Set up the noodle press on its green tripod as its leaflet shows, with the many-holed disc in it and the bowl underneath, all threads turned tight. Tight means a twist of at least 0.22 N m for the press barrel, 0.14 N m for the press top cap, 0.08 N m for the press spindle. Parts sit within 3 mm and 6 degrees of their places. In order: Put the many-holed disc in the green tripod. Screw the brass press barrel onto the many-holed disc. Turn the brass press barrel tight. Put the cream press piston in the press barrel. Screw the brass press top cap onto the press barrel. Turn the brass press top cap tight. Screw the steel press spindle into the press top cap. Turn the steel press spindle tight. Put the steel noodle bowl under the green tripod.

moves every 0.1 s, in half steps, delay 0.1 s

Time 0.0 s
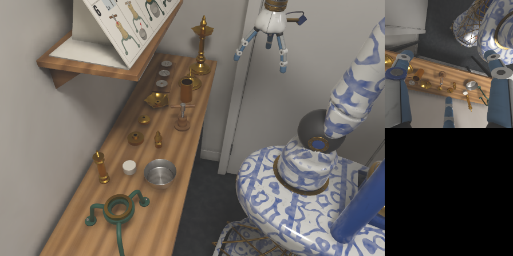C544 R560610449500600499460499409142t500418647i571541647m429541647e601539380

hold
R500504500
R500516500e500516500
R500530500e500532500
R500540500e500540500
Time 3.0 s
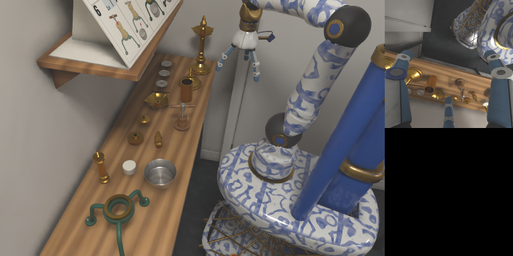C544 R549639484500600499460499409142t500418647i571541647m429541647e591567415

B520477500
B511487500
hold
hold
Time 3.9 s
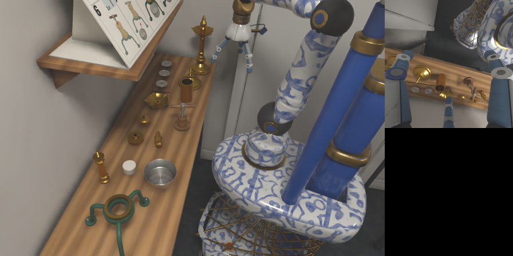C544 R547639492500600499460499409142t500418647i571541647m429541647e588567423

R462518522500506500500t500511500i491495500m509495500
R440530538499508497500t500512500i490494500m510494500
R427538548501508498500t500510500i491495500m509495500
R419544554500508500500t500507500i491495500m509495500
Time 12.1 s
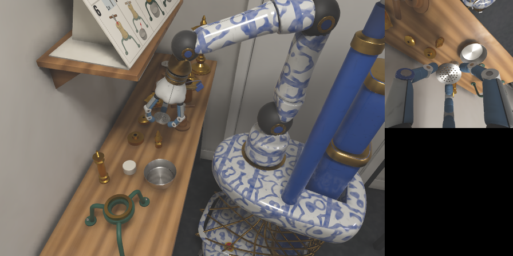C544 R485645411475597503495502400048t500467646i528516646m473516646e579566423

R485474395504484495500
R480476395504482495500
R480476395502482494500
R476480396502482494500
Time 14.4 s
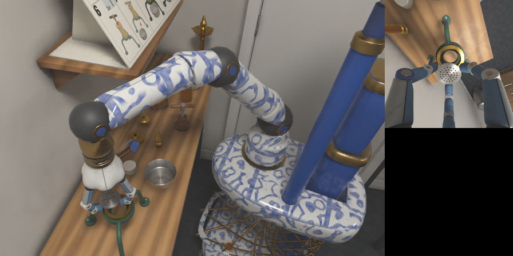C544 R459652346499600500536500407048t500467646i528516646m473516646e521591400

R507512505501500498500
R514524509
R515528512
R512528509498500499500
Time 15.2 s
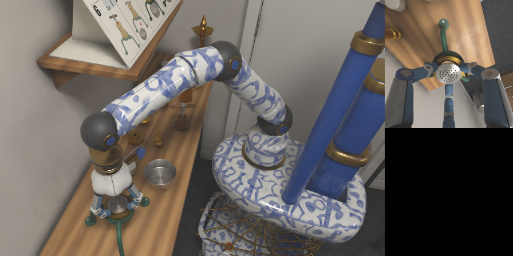C544 R462661348501600500536499407048t500467646i528516646m473516646e522588403

hold
Rt500501500i499499500m501499500
Rt500499500i499500500m501500500
Ri501501500m499501500
Rt500498500i502501500m498501500
R500500500t500498500i503501500
Rt500498500i503501500m498501500
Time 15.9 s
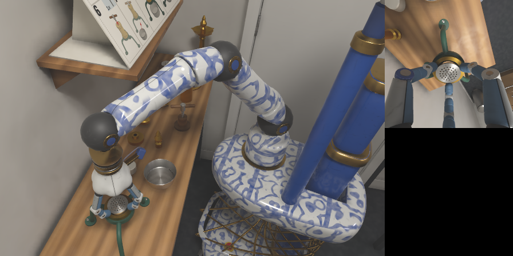C544 R462661348501600500536499407051t500465647i529517646m471517646e522588403

Ri502501500
Ri502501500
hold
Ri501501500m499500500
Rm499501500
Rt500499500
Rm499501500
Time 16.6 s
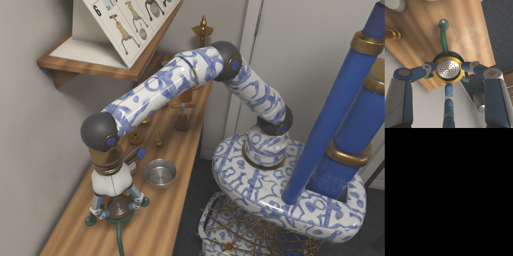C544 R462661348501600500536499407056t500464647i531518646m469518646e522588403

R503490503t500494500i505503500m495503500
R508470507501500503500t500490500i509505500m490505500
R524456521504500508500
R546452542505502515500
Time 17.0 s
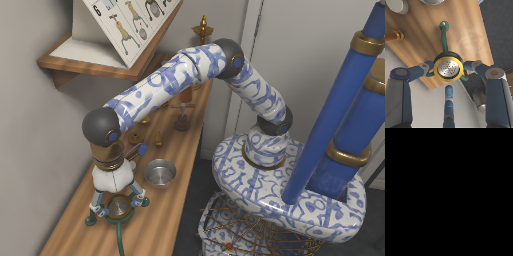C544 R464656351498600501536501407073t500455647i538522646m462522646e526584404

R560458564505502517500
R560470581504502512500
R555486594504500506500
R549496601
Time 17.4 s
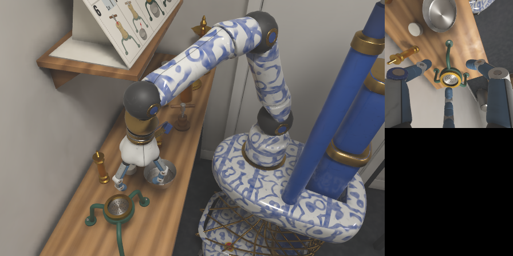C544 R475649365488599503534507406077t500453647i540523646m459523646e542574412

R543502605
R539504605
R537506605
R535508604501500496500
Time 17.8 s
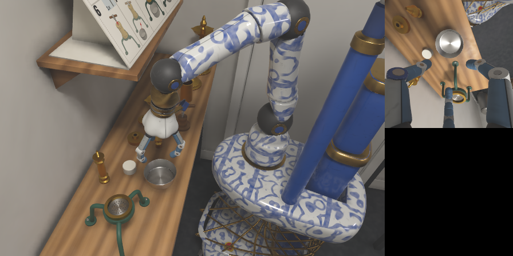C544 R485650388488599503534507406077t500453647i540523646m459523646e561568420

R532510607
R531510609501500496500
R529508608501500496500
R527508608501500496500
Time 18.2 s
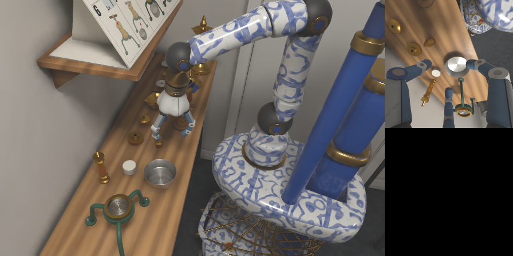C544 R493652414489599503534506406077t500453647i540523646m459523646e576566422

R526508609501500496500
R525508609
R523508608
R521508612
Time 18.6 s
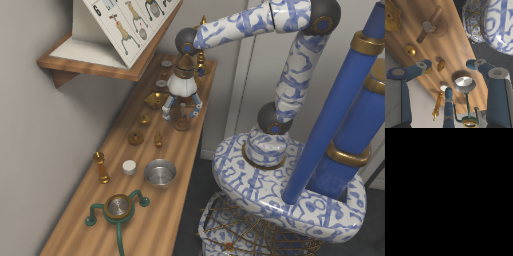C544 R497654434491600502534505406077t500453647i540523646m459523646e580566422

R519508613
R518508611
R516510610
R514510614501500496500
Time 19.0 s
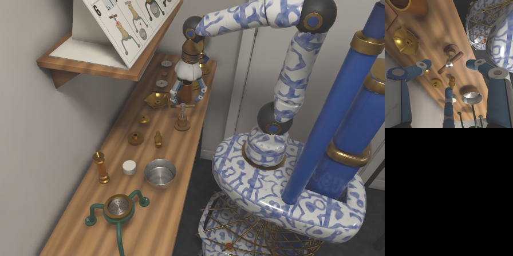C544 R502656461490600502534505406077t500453647i540523646m459523646e576566425

R512512613
R511514612
R507520609501502496500
R499530602501502492500
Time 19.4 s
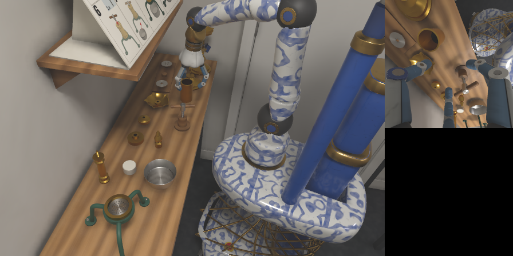C544 R505659482492600501534504406077t500453647i540523646m459523646e568567430

R494534581499500491500
R492534552500500494500
R494526528501500496500
R497512509
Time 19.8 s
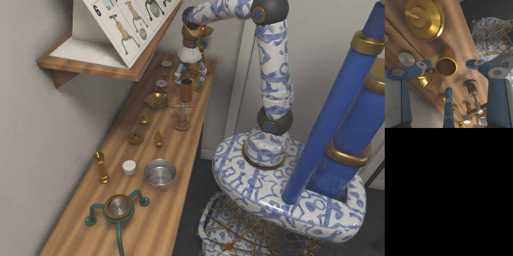C544 R504666497498600500534501406077t500453647i540523646m459523646e553571440

hold
hold
hold
hold
R497512501499502497500
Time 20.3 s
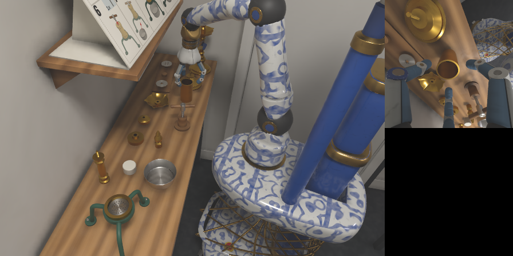C544 R504667498498600501534501406077t500453647i540523646m459523646e553571440

R497526503
R497536503499500497500
R498538499
R500540500
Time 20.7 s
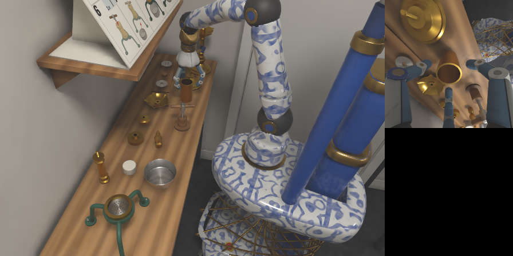C544 R503673498500600500534500406077t500453647i540523646m459523646e549573443

R499536502e480508503
R500530500
R499524497
R502512501
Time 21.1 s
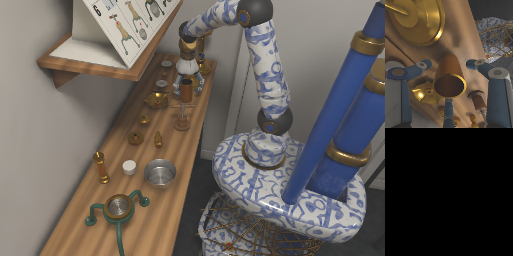C544 R503680498500600500533500406077t500453647i540523646m459523646e546574444

hold
R500500500
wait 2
Rt500506500i495497500m505498500
Rt500511500i490494500m510495500
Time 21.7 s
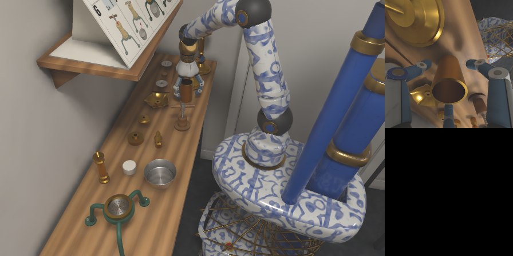C544 R503681498500600500533500406077t500453647i540523646m459523646e545574444

Rt500512500m510494500
Rt500512500i490494500m510494500
Rt500504499i496498499m504498499
Rt500513496i484491495m516491495
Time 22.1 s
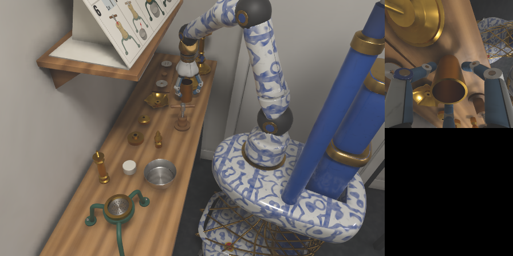C544 R503681498499600500533500406052t500467647i530517646m470517646e545574444

Rt500524490i471483486m528484486
Rt500530486i464479479m534480480
hold
Rt500527487i467480480m531483481
R500494500t500526488i469481482m530484483
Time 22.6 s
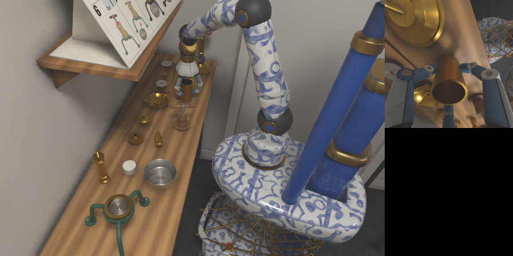C544 R503681498500600500533500406045t500470645i527516645m474514645e545574444

R500488500t500525489m529484484
R500484500i470481483
R500484500
R500486500t500524489m529484484
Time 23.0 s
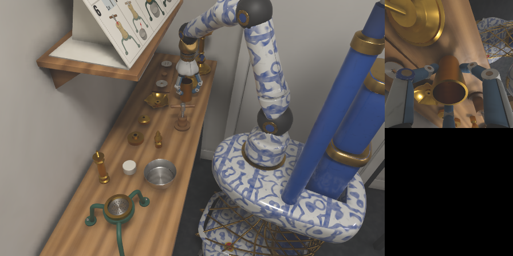C544 R503679498499600500533500406045t500470645i527516645m474515645e546574443

hold
hold
hold
R498478493501494503500
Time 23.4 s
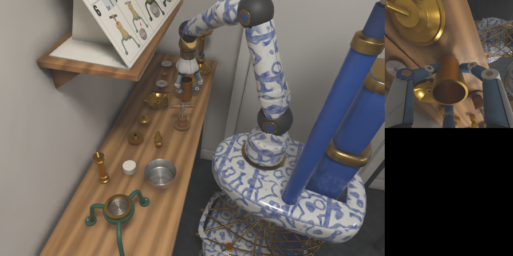C544 R503678498499600500533500406045t500470645i527516645m474515645e546574443

R493456483504486506500
R488436468507480511500
R483424458509476516500
R479418446510472519500
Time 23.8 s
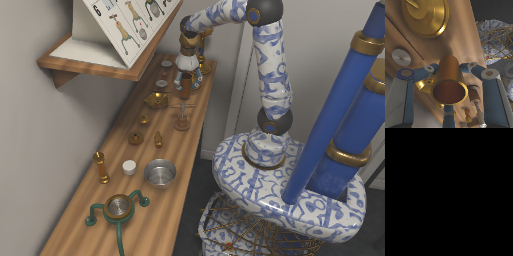C544 R501670494495600502542504409045t500470645i527516645m474515645e553571439

R478424437510470519500
R475434427512468515500
R475446423511468510500
R472462413510468508500
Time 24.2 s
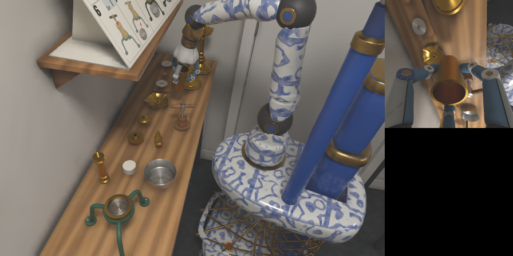C544 R495653479479597509562520424045t500470645i527516645m474515645e573566427

R473474405509466503500t500524490i470480483m529485484
R475482399509466499500
R476488396507468498500
R479492394506468496500
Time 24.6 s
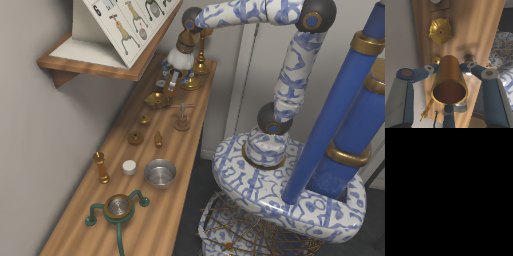C544 R489648458475596511578527444045t500470645i528516646m475515645e579566424

R482490396506468496500
R485488395506470496500
R487484395506472496500t500523490i470481483m527484485
R487482393506472496500
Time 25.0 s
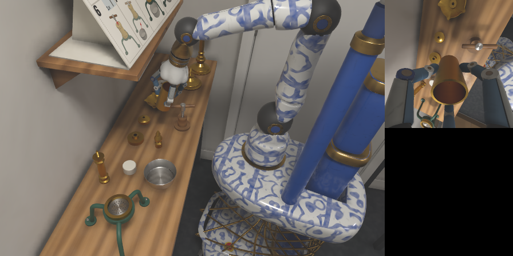C544 R486646438475596511589527463045t500470645i528516646m475515645e580567423

R489482396506472496500
R489480396506472496500
R489478396504474495500
R489480396504474495500
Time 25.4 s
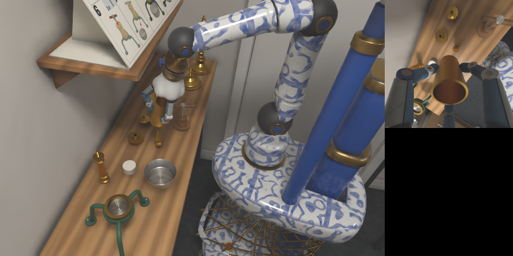C544 R484642415476597511595525484045t500470645i527516646m475515645e577566422

R489480396504474495500
R489480396504474495500
R489480396505472493500
R487480395505472493500
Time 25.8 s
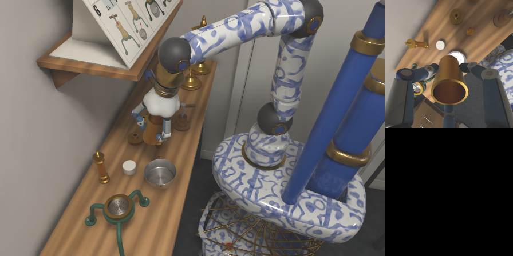C544 R481638392478597511598521504045t500470645i527516646m475515645e568567420

R482484396503472492500
R480490397501472492500
R473496399500472489500
R464506406497472486500
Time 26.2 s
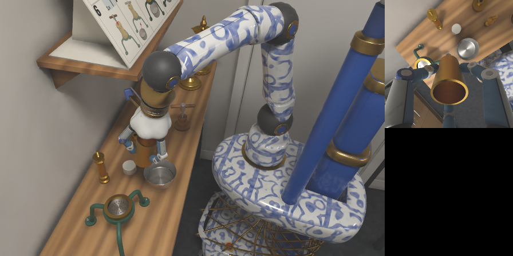C544 R478635369482598510596515526045t500470645i527516646m475515645e551570415

R457518414493472483500
R450532433492474482500
R450542456490478481500
R464540476492484487500
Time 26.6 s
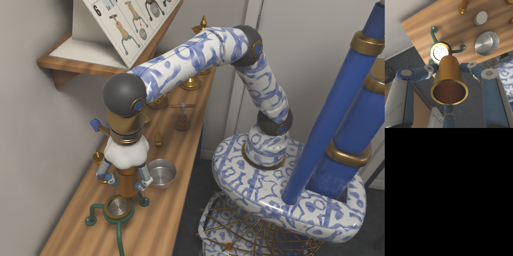C544 R468640349495600503588502547045t500470645i527516646m475515645e527585403

R480532491496488494500
R494516498
hold
hold
